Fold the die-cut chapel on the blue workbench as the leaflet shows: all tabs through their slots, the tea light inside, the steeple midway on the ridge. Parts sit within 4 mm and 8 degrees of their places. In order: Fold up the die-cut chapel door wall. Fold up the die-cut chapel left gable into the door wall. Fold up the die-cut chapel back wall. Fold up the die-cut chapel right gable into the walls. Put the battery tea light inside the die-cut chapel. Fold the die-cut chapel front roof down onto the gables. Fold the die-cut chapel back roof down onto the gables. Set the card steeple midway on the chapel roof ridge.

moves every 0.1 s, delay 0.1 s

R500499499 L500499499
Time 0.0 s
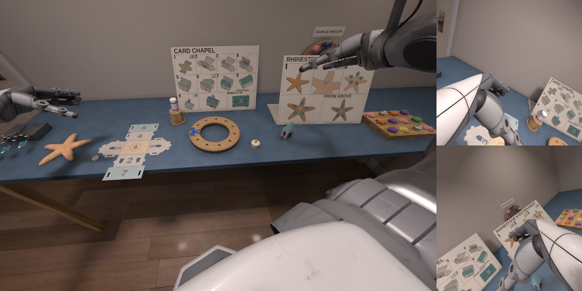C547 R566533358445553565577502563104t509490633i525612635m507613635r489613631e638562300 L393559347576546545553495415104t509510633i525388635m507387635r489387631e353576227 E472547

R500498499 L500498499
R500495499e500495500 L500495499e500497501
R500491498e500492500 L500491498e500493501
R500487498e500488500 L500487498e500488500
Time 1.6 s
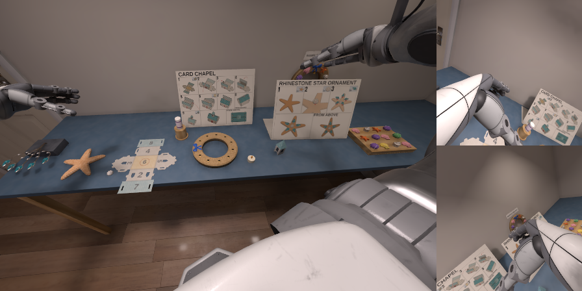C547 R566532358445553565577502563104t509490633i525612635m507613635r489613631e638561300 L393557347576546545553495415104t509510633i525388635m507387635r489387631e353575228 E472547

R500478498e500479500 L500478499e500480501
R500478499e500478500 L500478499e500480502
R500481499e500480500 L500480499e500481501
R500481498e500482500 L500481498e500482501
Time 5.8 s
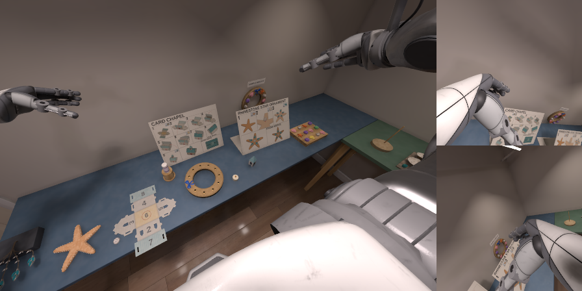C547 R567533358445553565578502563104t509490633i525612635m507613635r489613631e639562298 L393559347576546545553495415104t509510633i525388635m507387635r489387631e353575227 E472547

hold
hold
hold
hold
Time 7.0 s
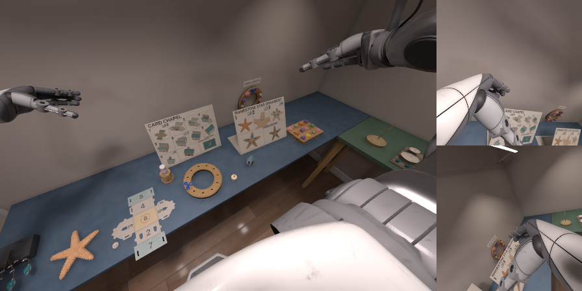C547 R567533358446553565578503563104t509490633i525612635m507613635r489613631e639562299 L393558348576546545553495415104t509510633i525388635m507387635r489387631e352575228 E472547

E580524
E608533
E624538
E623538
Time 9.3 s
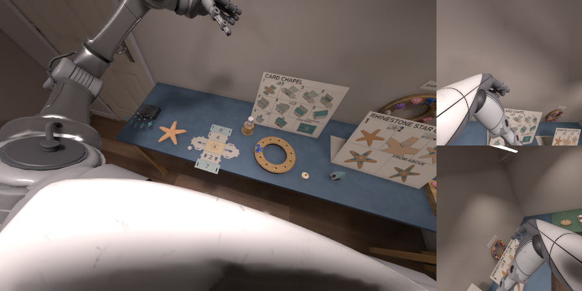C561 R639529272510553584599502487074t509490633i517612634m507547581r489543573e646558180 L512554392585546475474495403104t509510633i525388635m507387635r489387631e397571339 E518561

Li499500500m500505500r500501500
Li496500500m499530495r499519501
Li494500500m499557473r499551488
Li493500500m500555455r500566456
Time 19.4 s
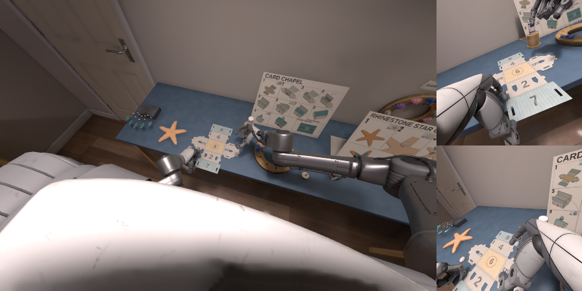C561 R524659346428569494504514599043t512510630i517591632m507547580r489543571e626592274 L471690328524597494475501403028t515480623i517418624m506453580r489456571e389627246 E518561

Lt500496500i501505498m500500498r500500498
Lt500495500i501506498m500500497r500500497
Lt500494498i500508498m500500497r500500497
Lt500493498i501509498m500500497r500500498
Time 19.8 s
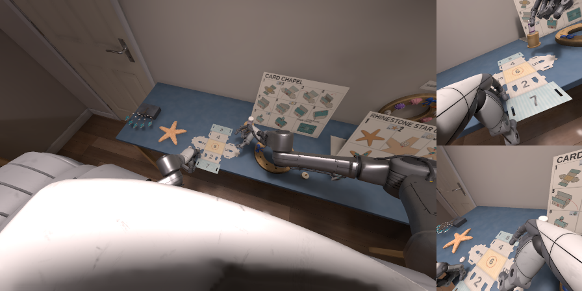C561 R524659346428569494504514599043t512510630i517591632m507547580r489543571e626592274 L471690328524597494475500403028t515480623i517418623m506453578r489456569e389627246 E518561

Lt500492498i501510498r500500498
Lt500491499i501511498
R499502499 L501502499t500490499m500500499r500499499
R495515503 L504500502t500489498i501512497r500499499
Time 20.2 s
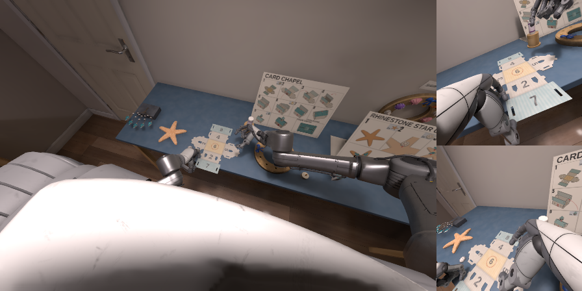C561 R524659346428569494504514599043t512510630i517591632m507547580r489543571e626592274 L471690328524597494475500403028t515480623i517418623m506453576r489456567e390627247 E518561

R490529507 L507498507t501488498i502513497m500500499e504503513
R488536509 L512498513t501487497m500500499r500500499e507506518
R488536510500500500500 L514498516t501486497i502514496e511508519
R488536509 L512499514500499500500t501485497i502515496m500500499r500500499e511507516
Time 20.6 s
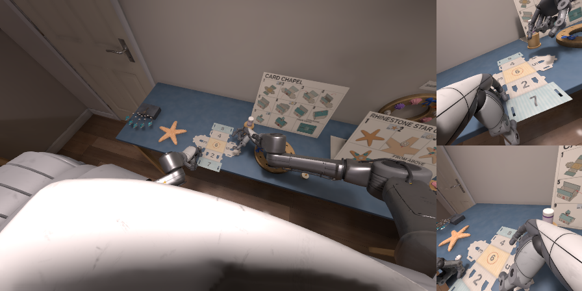C561 R520672349428569493504514599043t512510630i517591632m507547580r489543571e616603275 L475690332524597493475499403028t515481623i517419623m506453574r489455566e393629252 E518561

R489533507 L509499510t501484496i502516495
R493520503 L505499505t501483496m500500499
R498507500 Lt501482496i503517495r500500499
Lt501482495i503518494m500500499
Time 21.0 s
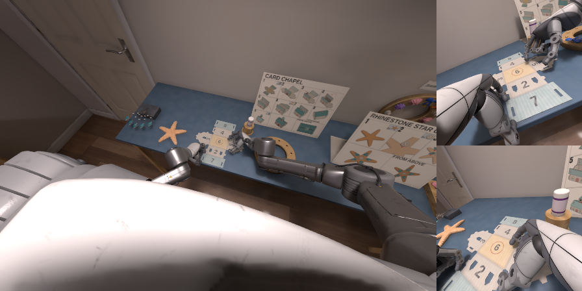C561 R516683352428569493504514599043t512510630i517591632m507547580r489543571e609610274 L478690335524597493476499403028t515480623i516419623m506453573r489455565e395631255 E518561

Lt501481495i503519494
Lt501480495i503520493m500499499
R500499499 Lt501479495r500499499
R500503499 Lt501479494i503521492m500500499
R500510498 Lt501478494i503522492
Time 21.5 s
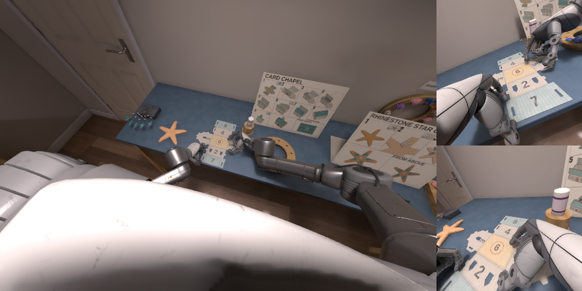C561 R516683352428569493504514599043t512510630i517591632m507547580r489543571e609611274 L478690336524597493476499403029t515480623i517419624m506452572r489455564e395631255 E518561

R500512498 Lt502477494m501500499
R500509498 Lt502476493i504523491r500500499
R500505499500500500500 Lt502475493i504524491m500500499
R500505498 Lt502475493i504525491m500500499
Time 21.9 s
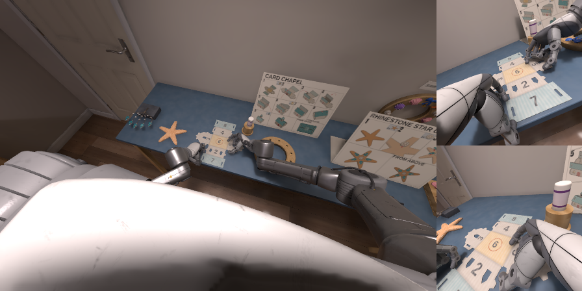C561 R516687352428569493504514599042t512510630i518589632m507547580r489543571e607613273 L478690336524597493476499403029t515480623i517419624m507452571r489454563e395631256 E518561

Ri498502500 Lt502474492i505526490
Ri497503500 Lt502473492r500500499
Lt502473492i505527489m500500499
Ri496504500 L501499499t502472491i504528488
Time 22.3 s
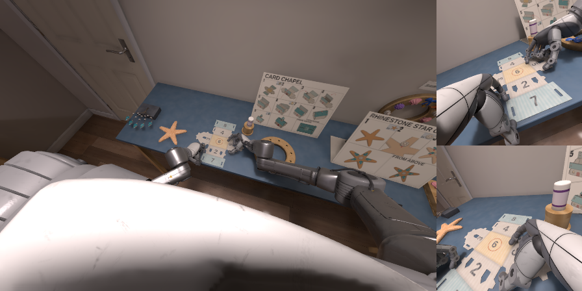C561 R517687353428569494504513599042t512510630i518589632m507547580r489543571e606614272 L478690336524597494476499403028t515480623i517419624m507452570r489454562e395631256 E518561

Lt502471491i504529488
Ri496504500 L501498500499501501500t503471490i505529487m500499499r500499499
Ri496504500 L501497501496501502500t503470490i506530487
Ri496504500 L502493503491501504500t503469489
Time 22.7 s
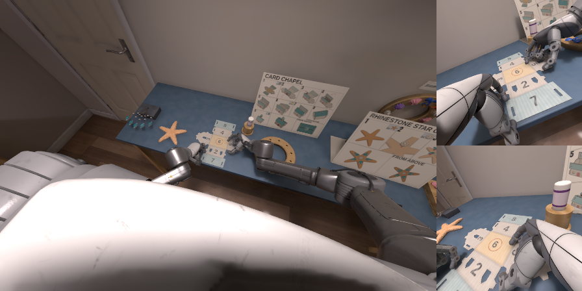C561 R516687353428569494504513599042t512510630i517590631m507547580r489543571e606614272 L478690336523597492476498403029t515480623i517419624m507452569r489454561e395631258 E518561

L503487505484501506500t503468489i505531486m500500499
Ri496505500 L504482507478501509500t503468489
L505480509475502510500t503468489
Ri496505501 L506480512473502511500t503468489
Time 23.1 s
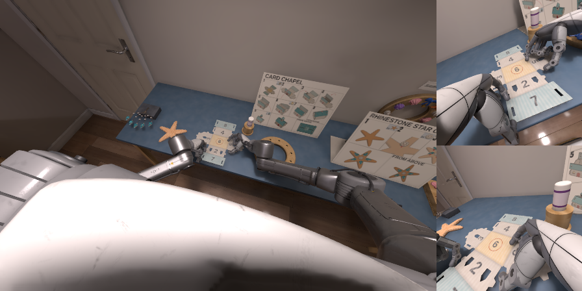C561 R517687353428569494504512599042t512510630i516590631m507547580r489543571e607614272 L479685337513594468477471407028t515480623i521420624m507451568r489453561e397629279 E518561

L506480515472502511500t504468489
R499506497499501500500 L507481517472502510500t504468489
R498507496502503500500i496506500 L507483518472501509500t504468489
R497507495503506499500 L508486517474500508500t504468489e532483553
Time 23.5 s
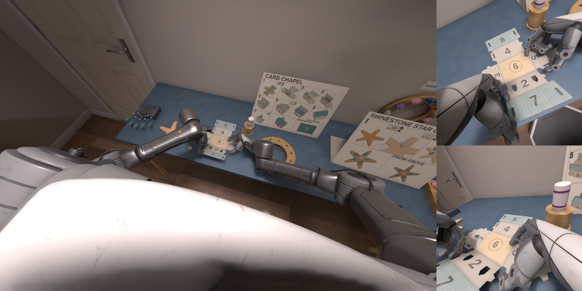C561 R516687353427569496505511599042t512510630i516589632m507547580r489543571e605617269 L480677342499574433483434427028t514480623i521420624m507451568r489453561e408624304 E518561

R495507495503511499500i496507500 L507489516478501507500t505468489e525476551
R493507496501516500500 L505492513483501506500t505468489e518476541
R492506496499518500500 L503494508490500503500t505468489e511483527
R493506497497517500500 L502496504496500501500t505468489e505491514
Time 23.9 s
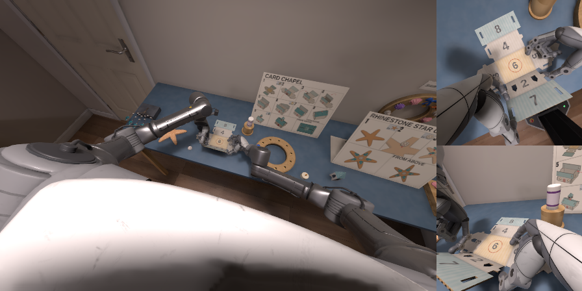C561 R514688352429569514523505597043t512510630i516591632m507547580r489543571e597630254 L482672346492550414491413451028t515480623i520420624m507451568r489453561e416615320 E518561

R495506498496515501500 L501498501499500500500t505468489e503496505
R497506499496511501500i497505500
hold
R500506499
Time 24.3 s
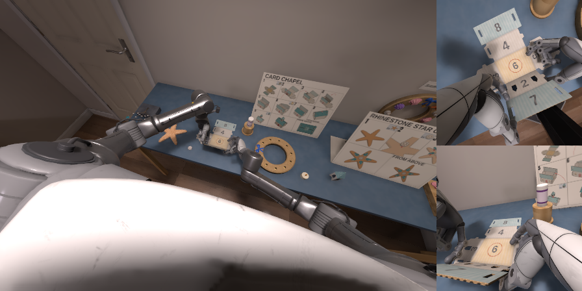C561 R513688353432569525540506591043t512510630i516592632m507547580r489543571e590635249 L482672347492548413492412452028t515480623i520419624m507451568r489453561e417615322 E518561

Ri497504500
Rt500501500
Lt503483496i500517494
Rt500501501 Lt500499500i500501500
L497498501506501498500t500501501i500499500e488494501
Ri496504501 L491497502517502496500e469489496
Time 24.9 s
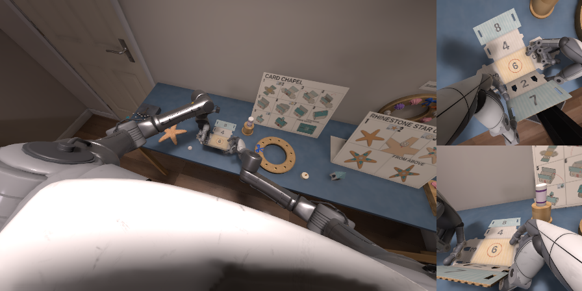C561 R513688353432569526541506591042t512511631i517592632m507547580r489543571e590635249 L482672347492549413491413452029t514480624i520419625m507451568r489453561e414614322 E518561

R500504499495500502500 L487497503525503494500t499502502i500499500e460491486
R500502501490500504500 L486498504527503493500t499504502i498495502m500501505r500502505e464499476
R501502502486500505500t500500499i496504500 L487503511527503492500i498496502m500501506e471507469
R502502503485500505500 L488510520527503492500t500501500i498497501m500500506r500501506
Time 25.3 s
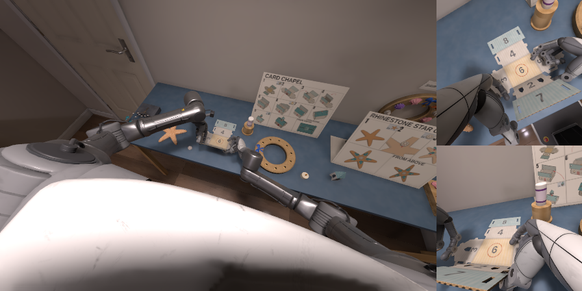C561 R513687353430568521540514591042t512511631i516591632m507547580r489543571e594631255 L477672351495577437481437425033t514483626i519416626m507452571r489455563e399613313 E518561

R502502502485500505500t500499499 L488516526527503493500t500500499i498500500m500500506r500501505
R502502502484500505500 L488518528527502493500m500501506r500501505
R502502502484500506500 L487520529528502492500t500500499
R501501501485500506500 L487521530529503492500
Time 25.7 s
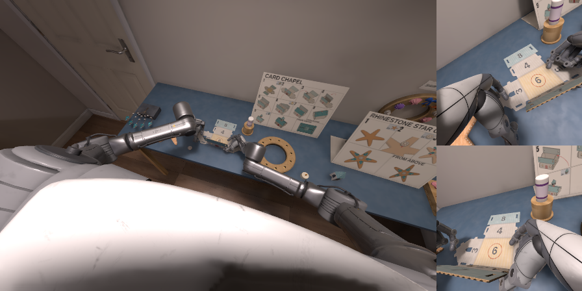C561 R513685354424565509538533586042t512510630i517589632m507547580r489543571e599623265 L473679364502596472472473408033t514483625i517415626m507453579r489456570e392616300 E518561

R501502499488500504500i496507500 L490516522523502495500r500500501
Ri496507500 L495508510
R500504497496500500500t500501501i496508500 L498503502504500499500
hold
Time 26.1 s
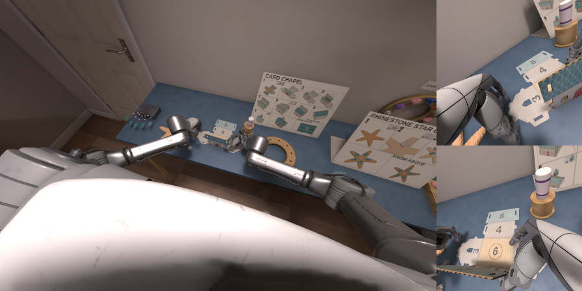C561 R514684355421562502536544582042t512510630i516589632m507547580r489543571e602619269 L470685372508600496468499405033t514483625i517415626m507453580r489456571e392620293 E518561

Ri496508499
Rt500501500
R500505497i495508499
hold
Rt500501499 L501499500
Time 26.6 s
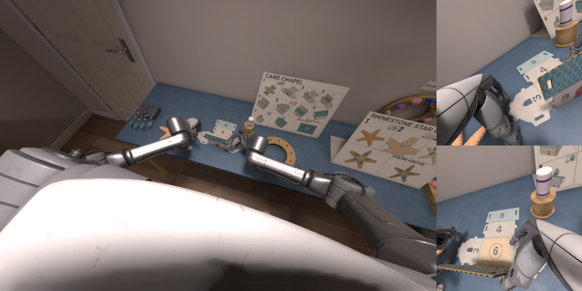C561 R513684355421562501536544582041t512511630i516590631m507547580r489543571e601619269 L470685372508600497468500405033t514483625i517415626m507453580r489456571e392620292 E518561

Ri496509500
R501505497497500500500
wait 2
R501505497496500501500e501494507 L502506503500501500500
R501504498495500501500t500499500e501492510 L502512506500503500500
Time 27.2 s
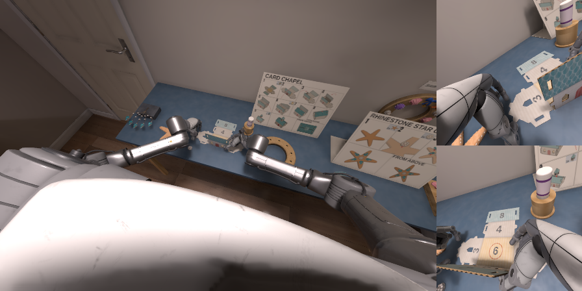C561 R514684355421561501536545582042t513511630i516590631m507547580r489543571e602618270 L470685373508600497468500405033t514483625i517415626m507453580r489456571e393620293 E518561

R501505499495500501500i496509500e501493510 L502512505
R501505498495500501500 L501509501
R501504497496500501500 L500506499
Ri495511500 L499505498
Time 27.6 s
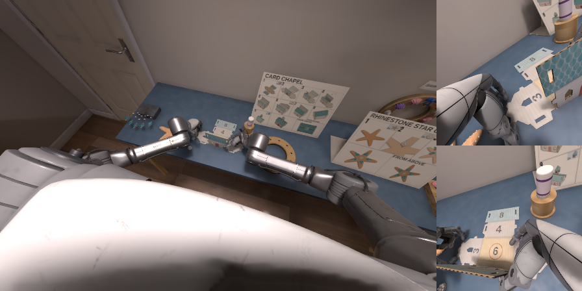C561 R514684355420560498535549580042t512510630i516590632m507547580r489543571e603616273 L470690375508600497466500406033t514484625i517416626m507453580r489456571e394621294 E518561

Rt500501500
Ri496510500
Rt500501501 Li499500500
hold
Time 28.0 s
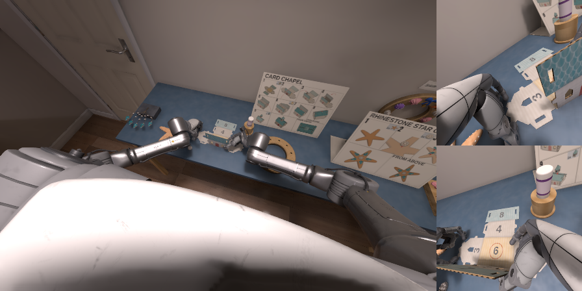C561 R514683356420560498535549580042t512510630i516591632m507547580r489543571e603616273 L470690375509600497466500406033t514483624i517415626m507453580r489456571e394621294 E518561

Lt500499499i499502498
Lt501495498i500505498
Ri496511500 Lt501492499i501509499
L500503499t502489499i501511500
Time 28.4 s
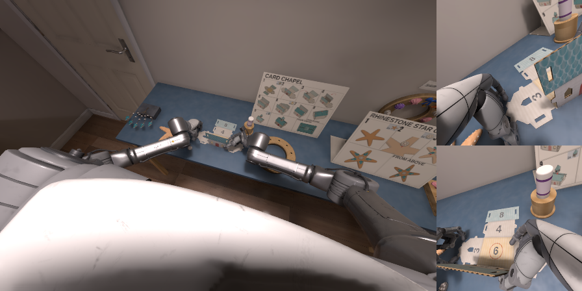C561 R514683356420560498535549580042t512511631i516590632m507547580r489543571e603616273 L470690375508600497466500406030t514481622i516418623m507453580r489456571e394621294 E518561

Rt500500499 Lt501490500i501511501
Lt500502501i501505500
R500506498 Lt500497500i501506498
Lt501484496i503517493m500500498r500500497
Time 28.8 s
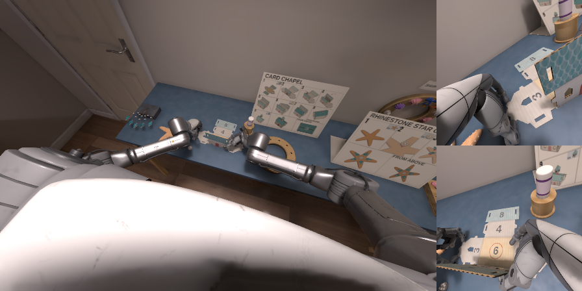C561 R514683356420560498535549580042t512511630i516590632m507547580r489543571e603616273 L470690375509600497466500406026t514481623i517423624m507453580r489456571e394621294 E518561

Rt500501500 Lt502472492i505526487m500500496
Ri496512499 Lt503468490i506530485r500500497
Lt503467489i506531484m500500497r500500497
Ri496513499 Lt503467489m500500497r500500497
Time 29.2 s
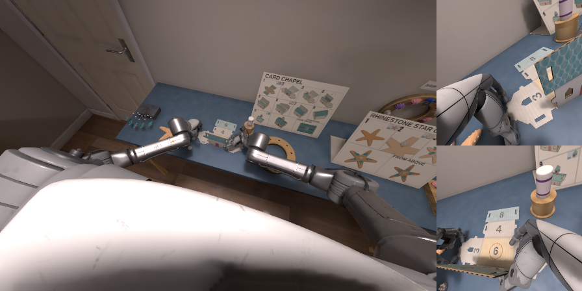C561 R514683356420560498535549580042t512511630i516590632m507547580r489543571e603616273 L470690375508600497466500406026t515481623i517423624m507453576r489456568e394621294 E518561

Lt503467489m500500497r500500497
Lt503467489m500500497r500499497
Lt503467489m500500497r500499497
Ri497513499 Lt503467489m500500497r500499497
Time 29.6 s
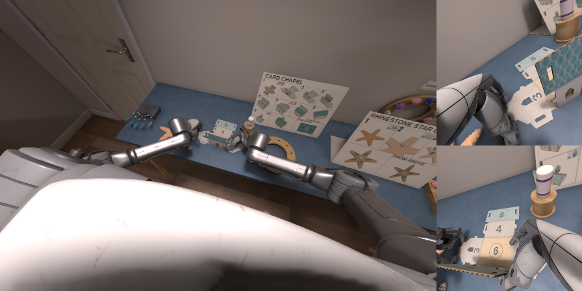C561 R514683356420560498535549580042t512511630i516590632m507547580r489543571e603616273 L470690375508600497467500406026t515480623i518423624m507453572r489456564e394622294 E518561

R500506497497500500500 L501499498500501502500t503467489m500500497r500499497
L501494498501501504500t503467489m500499498
R501505498497500501500 L504486497502501507500t503468489r500499499
Ri496514499 L506480496503501510500t503468489m500498499r500499499
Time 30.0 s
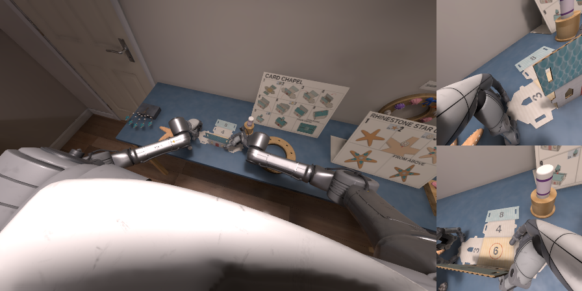C561 R514683355420560498535550579042t512511630i516590632m507547580r489543571e603615273 L470689375504600498467500406026t515480623i518423624m507453569r489455561e395622294 E518561

R500505497497500500500 L510478495504502512500t503468489
L513478495504502513500t504468489
Ri496514499 L514481495504501512500t504468489
L514484495503500510500t504468489e513501513
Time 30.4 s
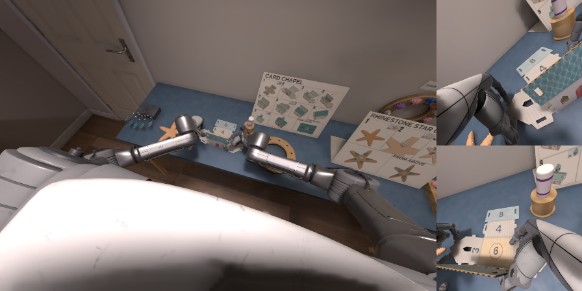C561 R514683355420560497535551579042t512511630i516591631m507547580r489543571e603615274 L473680374487599504466500406027t515480623i518423624m507451568r489454560e399622298 E518561

Rt500499500 L509491496t504468489
L504497498500501502500t504468489
Lt504468489
Ri496514500 Lt504468489
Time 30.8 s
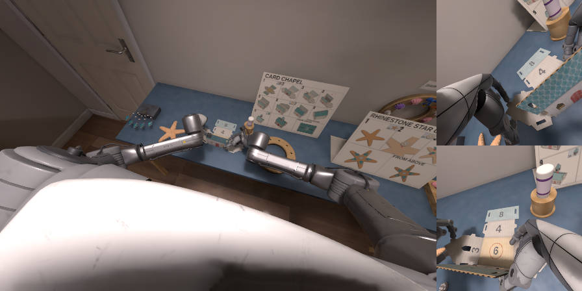C561 R514683355420560497535551579043t512510630i516591631m507547580r489543571e603615274 L475676373479598507466499406027t515480623i518423624m507451568r489454560e401622300 E518561

Lt503475492i503525489
Lt501491498i501509497
Rt500501500 Lt500500501i501500500
Ri496515499 Lt500501501i501499500
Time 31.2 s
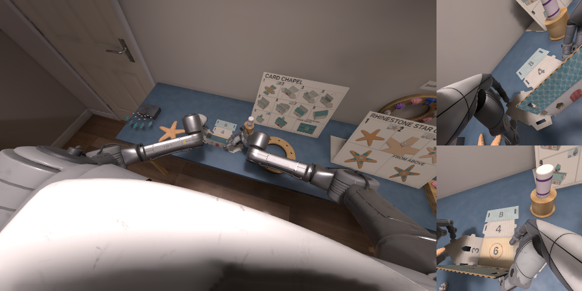C561 R514683355420560497535550579043t512510630i516591632m507547580r489543571e603615274 L475677373479598506466499406027t515480623i518423624m507451568r489454560e401622301 E518561

Lt500501502i501498500
Lt499502502i499497500m500500501r500501501
Lt499505504i499492502m500501506r500502505
Lt499504502i498493502m500502508r500501507
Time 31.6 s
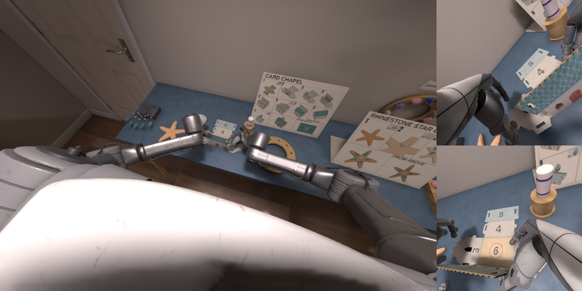C561 R514683355420560497535550579042t512511630i516591632m507547580r489543571e603615274 L475677373479598506466499406032t514483626i518419625m507451570r489455562e401622301 E518561

Lt500502500i499496501m500502508r500500507
Lt500499498m500500506r500501506
L499501499501499498500t501498498
L492508499503493492500m500500502r500501503
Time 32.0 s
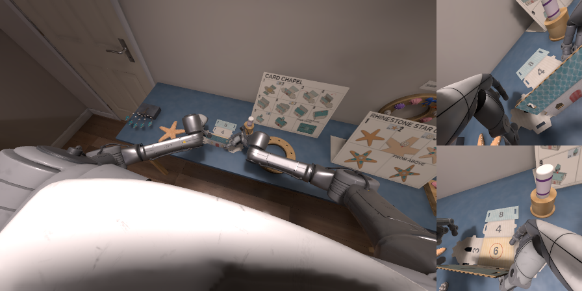C561 R514683355420560497535550579042t512511630i516591632m507547580r489543571e603615274 L475677373481598507466500406034t514484626i517415626m507453579r489456570e401622300 E518561

Rt500501501 L483515498506486485500t500500499
L481518498508481481500
Ri496516499 L483518499509479480500
L489518502507484483500m500500501
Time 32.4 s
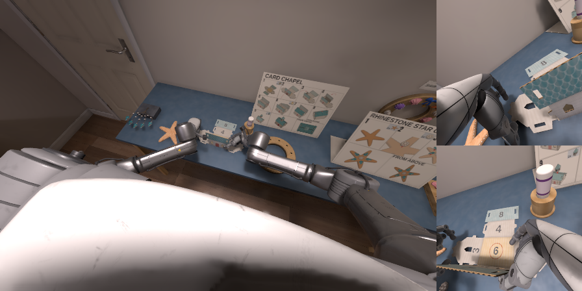C561 R514683355420560497535550579042t512511631i516591632m507547580r489543571e603615274 L469684373503599514493514401033t514484625i517415626m507453580r489456571e400629283 E518561

L495516505505490487500
Rt500500499 L502509511503498491500
Ri496515499 L506501514503504494500
L507491511503509491500
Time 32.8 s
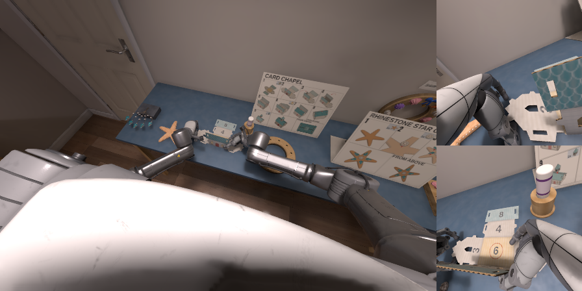C561 R514683356420560497535550579042t512511631i516591632m507547580r489543571e603615274 L470688378517597519501520402034t514484625i517415626m507453580r489456571e402632279 E518561

L507484505502512487500e478484510
L510478501500514482500
R500506498 L514475499498515478500
L519478499497513477500
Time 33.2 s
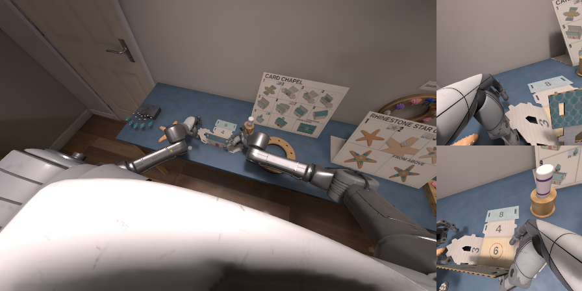C561 R514683356420560497535550579042t512511630i516591632m507547580r489543571e603615274 L476679378544589514487521403034t514484625i517415626m507453580r489456571e392624284 E518561

L522482499496511477500
L522487500496506480500t500499500
L520491500496501485500
Ri496516499 L517494498498499491500
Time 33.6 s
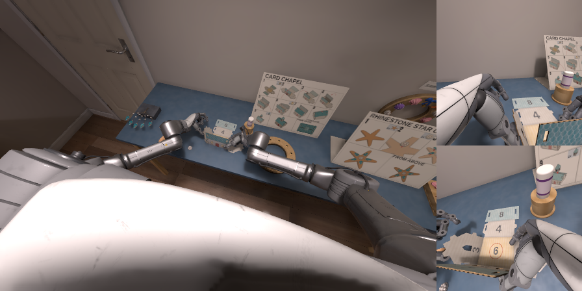C561 R514683356420560497535550579042t512511630i516590632m507547580r489543571e603615274 L486673378568573504484520403034t514484625i517415626m507453580r489456571e391622288 E518561

L513496497
L510499497
L508499497
L506500498
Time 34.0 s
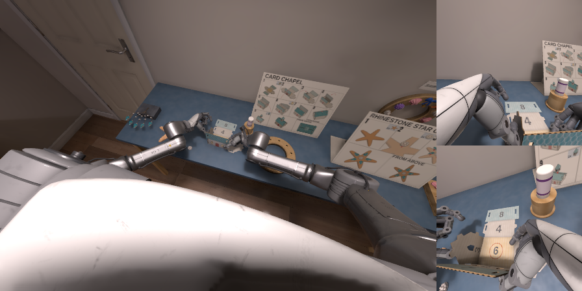C561 R514683356420560497535550579042t512511630i516591632m507547580r489543571e603615274 L490672377570571504485521403033t514483624i517415626m507453580r489456571e394624287 E518561

Ri496517499 L505500499500501501500
L501498504499502508500
Ri496517498 L497497512498503515500
L500498523497504517500
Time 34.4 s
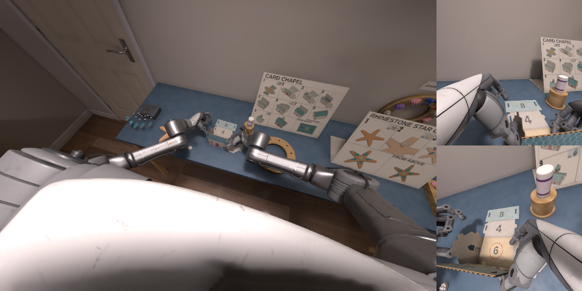C561 R514683356420560497535550579042t512511630i516591632m507547580r489543571e603615274 L490672379562579501480517404033t514483625i517415626m507453580r489456571e392620294 E518561

L505501531497505518500
L512506535497505519500
L519514534497504519500
Ri496517499 L524524527498504519500e544487546
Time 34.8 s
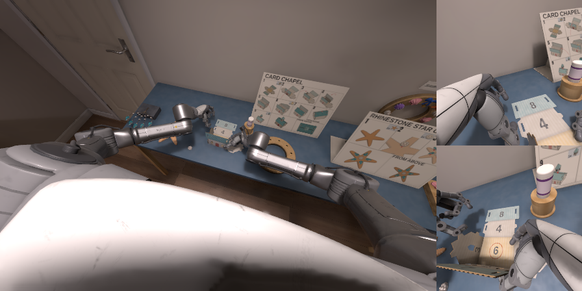C561 R514683355420560497535551579042t512511630i516591631m507547580r489543571e603615274 L494676393539592494470506405033t514483625i517415626m507453580r489456571e401609318 E518561

L525530517498504518500
L516519508499503511500
L506505502
hold
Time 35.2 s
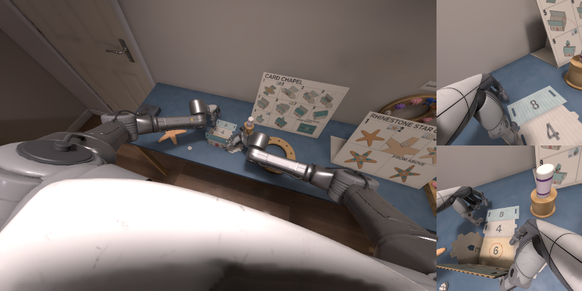C561 R513684355420559497535551579042t512511630i516591632m507547580r489543571e602615273 L499685398523597491466499406033t514483625i517415626m507453580r489456571e413607327 E518561

hold
Ri496517499 L500500499
hold
L500501500
L500501499
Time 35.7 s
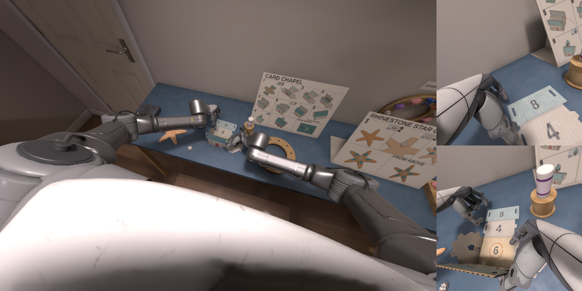C561 R513684355420559497535551579042t512511630i516591632m507547580r489543571e603615273 L500685398523597491466499406033t514483625i517415626m507453580r489456571e413608327 E518561

hold
hold
hold
L501506501
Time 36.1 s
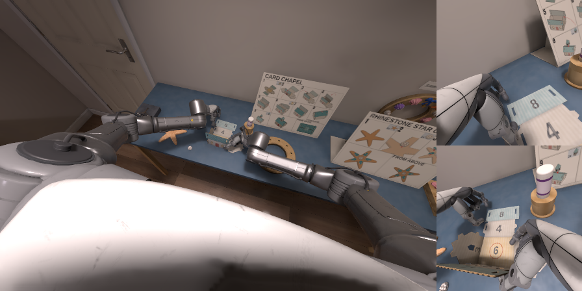C561 R513684355420560497535551579042t512511630i516591632m507547580r489543571e603615273 L500686397523597491466499406033t514483625i517415626m507453580r489456571e413608327 E518561

L501512502500501501500
L501512501
L500508500
L500506499
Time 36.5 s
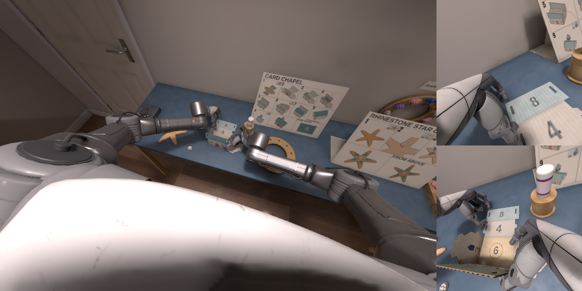C561 R513684355420560497535551579042t512511630i516591632m507547580r489543571e603615273 L500690398522597491465499406033t514483624i517415626m507453580r489456571e416609326 E518561

L500505499
L500506499
Lt500500501i499500501
Lt500500501
hold
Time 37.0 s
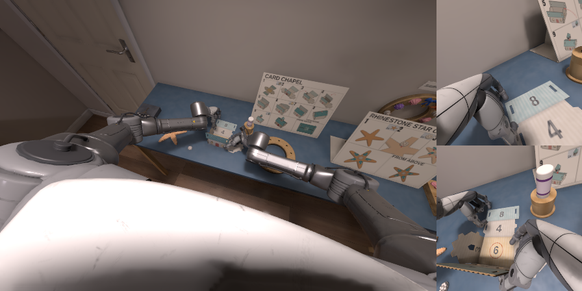C561 R514684356420560497535550579042t512511630i516591632m507547580r489543571e603615274 L500690399522597491465499406033t514484624i516416626m507453580r489456571e416610327 E518561

Lt501498499i500501498
Lt501494498i500505498
Lt502491498i501508498
Lt500496501i501510500
Lt500500501i501505500
